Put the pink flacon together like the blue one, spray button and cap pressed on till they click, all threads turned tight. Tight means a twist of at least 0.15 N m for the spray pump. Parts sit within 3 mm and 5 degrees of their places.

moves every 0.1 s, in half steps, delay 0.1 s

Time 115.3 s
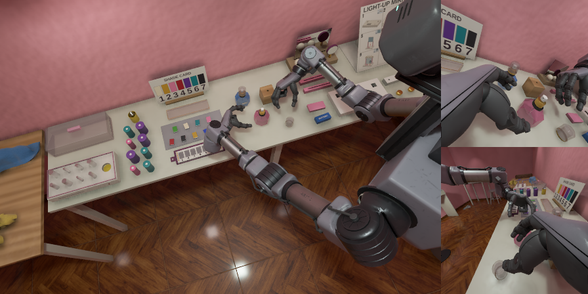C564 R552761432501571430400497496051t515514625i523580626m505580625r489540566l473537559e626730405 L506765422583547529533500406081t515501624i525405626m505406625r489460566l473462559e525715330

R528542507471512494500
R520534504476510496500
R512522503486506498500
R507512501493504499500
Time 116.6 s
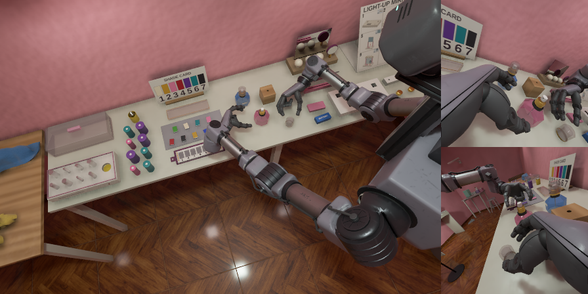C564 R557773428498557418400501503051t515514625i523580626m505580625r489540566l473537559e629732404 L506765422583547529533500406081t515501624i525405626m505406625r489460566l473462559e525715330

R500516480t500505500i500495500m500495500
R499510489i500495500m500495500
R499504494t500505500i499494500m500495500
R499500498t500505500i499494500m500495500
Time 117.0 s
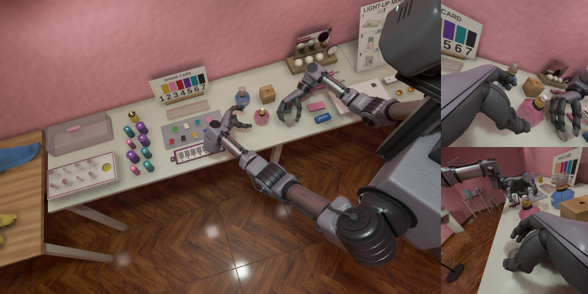C564 R557777423497558418400500503042t515518625i523575626m505575625r489540566l473537559e630734400 L506765421583547529533500406081t515501624i525405626m505406625r489460566l473462559e525715330

Rt500505500i499494500m500495500
Rt500505500i499494500m500495500
Rt500506500i499493500m500495500
Rt500502499i500497499m500499499
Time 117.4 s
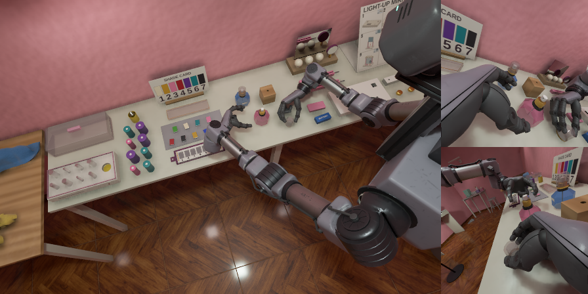C564 R557777423497558418400500503032t515522625i522569626m505570626r489540566l473537559e630734400 L506765421583547529533500406081t515501624i525405626m505406625r489460566l473462559e525715330

Rt501510497i500495498m500497498r500500499l500500499
Rt502518495i499492497m500494497r500500497l500500498
Rt502523494i499489497m500491497l500500497
R500496500r500500497
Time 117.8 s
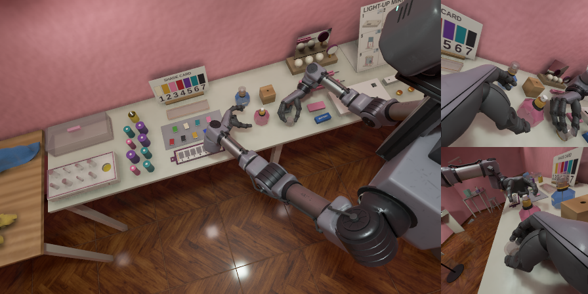C564 R557777423497558418400500503030t515524624i522568625m505569625r489540565l473537558e630734400 L506765421583547529533500406081t515501624i525405626m505406625r489460566l473462559e525715330

R500488500t502520495r500500497l500500498
R496474500l500500498
R488456503r500500497l500500498
R474436505
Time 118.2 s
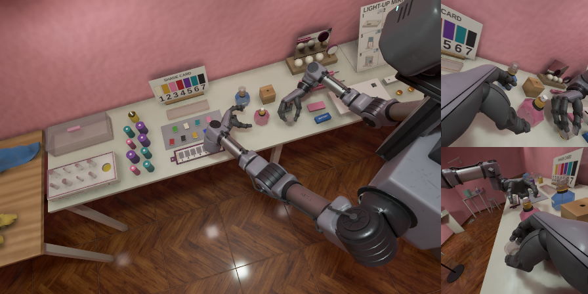C564 R556774423497558418400500503029t514524624i522568625m505569625r489540561l473537555e631734400 L506765421583547529533500406081t515501624i525405626m505406625r489460566l473462559e525715330

R460422509r500501497l500501498
R446418512
R435422512
R423436515r500501498l500501498
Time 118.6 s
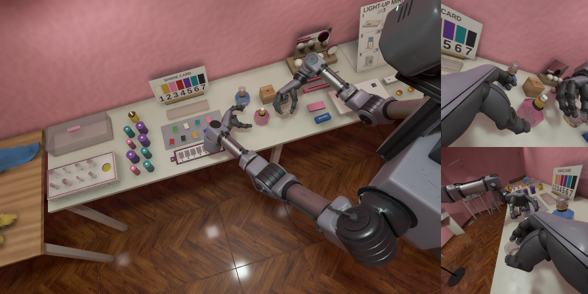C564 R549759425497558419400500503029t514524624i522568625m505569625r488541558l473538553e626732402 L506765421583547529533500406081t515501624i525405626m505406625r489460566l473462559e525715330

R415452517
R419476515
R427496514
R451508509r500501500l500501500
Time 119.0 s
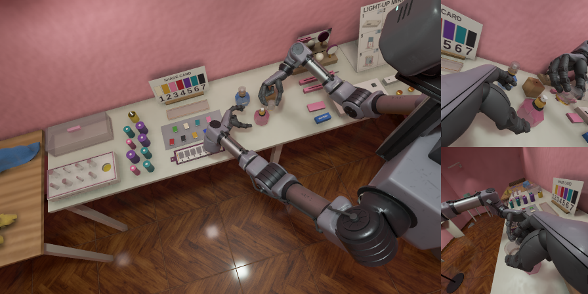C564 R532748428498558418400500503029t514524624i522568625m505569625r488542556l472539551e609724406 L506765422583547529533500406081t515501624i525405626m505406625r489460566l473462559e525715330

R474510505
hold
R498502501
hold
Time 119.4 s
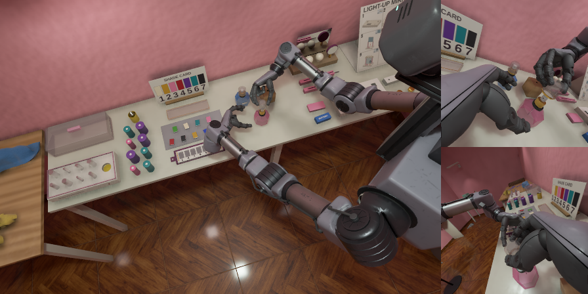C564 R525750429498558418400500503029t514524624i522568625m505569625r488543556l472540551e602718408 L506765421583547529533500406081t515501624i525405626m505406625r489460566l473462559e525715330

hold
R500504500504500498500
R501510497508500498500
R501518497510500498500
R501524497508500498500
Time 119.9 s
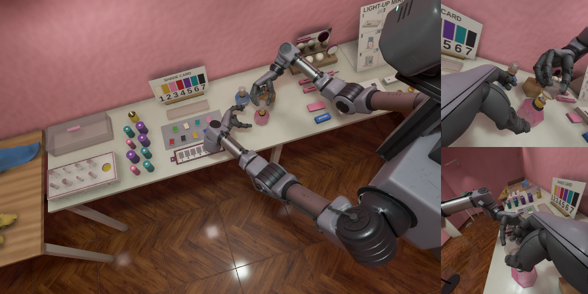C564 R525751429498560420400500503029t514524624i522568625m505569625r488543556l472540551e602719407 L506765422583547529533500406081t515501624i525405626m505406625r489460566l473462559e525715330

R500524500
R500520500
R500518500
R500518500
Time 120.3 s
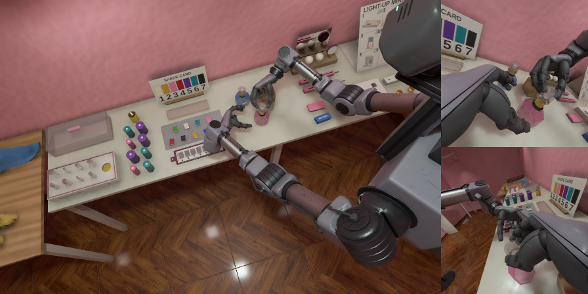C564 R525756429498563422400501503029t515524624i522568625m505569625r488543556l472540551e602719406 L506765421583547529533500406081t515501624i525405626m505406625r489460566l473462559e525715330

R500518500
R500514500
hold
hold
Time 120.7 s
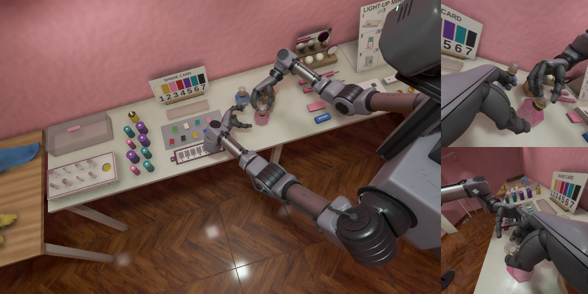C564 R525760429498563422400501503029t515524624i522568625m505569625r488543556l472540551e601719406 L506765421583547529533500406081t515501624i525405626m505406625r489460566l473462559e525715330

R500506500t503524493i499487497m500489497
R499510498t504532489i499483495m500485495
R500514496t504533488i499482495
R502520495t503534487i499482494
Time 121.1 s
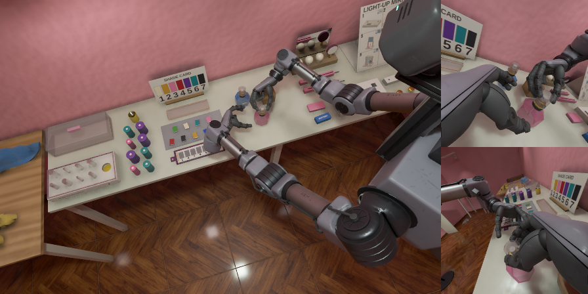C564 R525760429498563422400501503028t516524624i522567625m505568625r488543556l472540551e601719406 L506765422583547529533500406081t515501624i525405626m505406625r489460566l473462559e525715330

R502522495
R503522492501500497500
hold
hold
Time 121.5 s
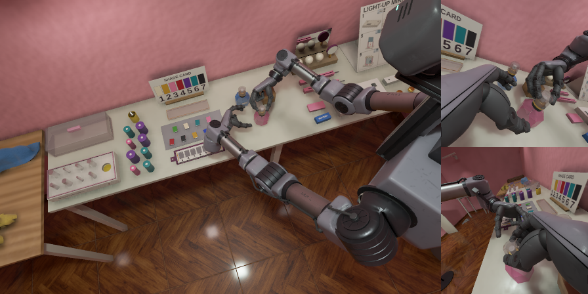C564 R524761429498563422400500502028t518524624i522566625m505567624r488543556l472540551e601718406 L506765422583547529533500406081t515501624i525405626m505406625r489460566l473462559e525715330

R504516494
R505512496
R504508498
R504504498
R504504498
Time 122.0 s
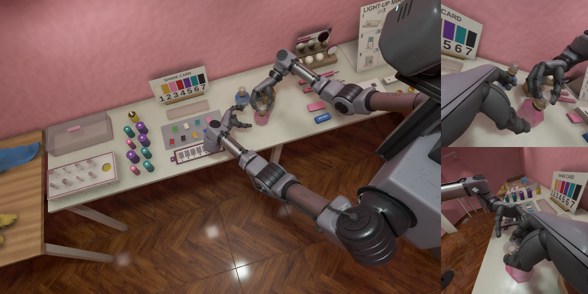C564 R524760429498563422400501503028t517524624i522566625m505567624r488543556l472540551e601719406 L506765422583547529533500406081t515501624i525405626m505406625r489460566l473462559e525715330

Rt502535487m500486495
hold
hold
R502504499 L492496497
R500502500t502527492i499487497m500489496 L479488492
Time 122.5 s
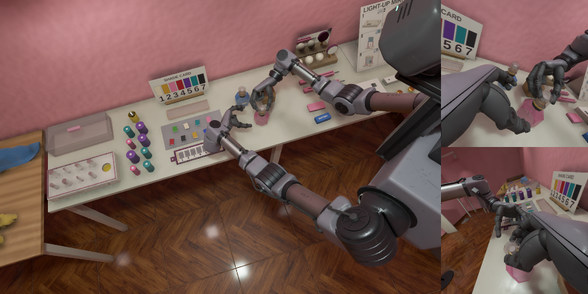C564 R524760429498563422400501503028t516524624i522567625m505567625r488543556l472540551e601719406 L505765421584547529533500406081t515501624i525405626m505406625r489460566l473462559e525715330

R500500500499504498500t501509498i500496499m500496499 L463480486
R500500500499506498500t500499500i500500499m500500499 L455474483
R502502499500506500500i500501500m500501500 L460478485
R500502500t501500500 L472484491
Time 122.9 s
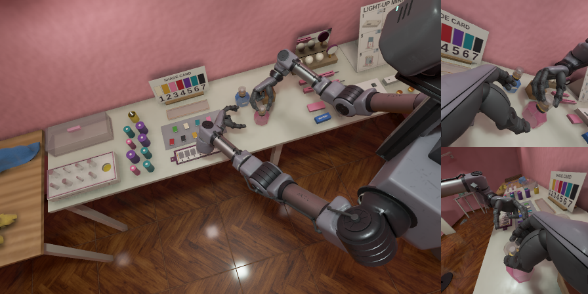C564 R524760429496563422400501506032t516521625i522568625m505569624r488543556l472540551e602720405 L497760418583547529533500406081t515501624i525405626m505406625r489460566l473462559e519711329

Rt501500500i500501500m500501500 L488492497
Rt500498500i500503500m500503500
Rt500495499i501506500m500507500r500499503l500499502
R500500500t499493499i501508500m500508500r500499505l500499504
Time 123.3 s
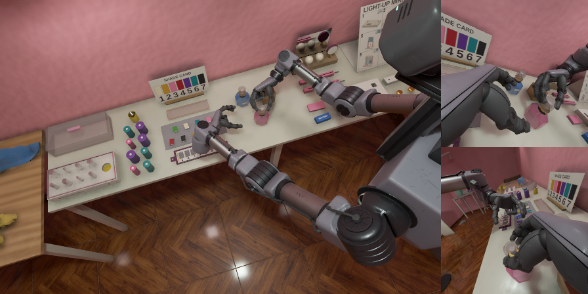C564 R524760429496563422400501506038t516519624i523572625m505572625r488543556l472540552e602720405 L495759418584547529533500406081t515501624i525405626m505406625r489460566l473462559e518710329

R501494506t499496500r500499505l500499504
R500486513t499499500r500499505l500499505 L500500500
R500476524r500499505l500499504
R500466533r500499504l500499503
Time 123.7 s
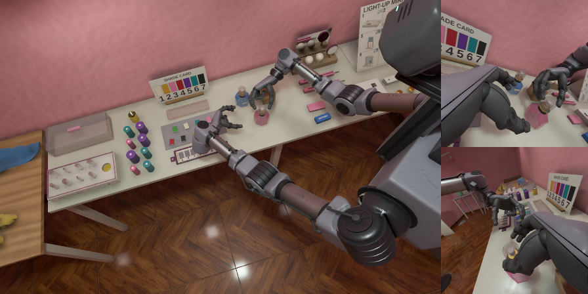C564 R524758432496563422400501506047t515515624i523577625m505578625r489541563l473538558e602719407 L495759418583547529533500406081t515501624i525405626m505406625r489460566l473462559e518710329

R502454543
R502448547t500498500i500503500m500502500l500500501 L500500500
R503440549t500495501i501506501m500506501
R503438549t500492500i501509500m500509500
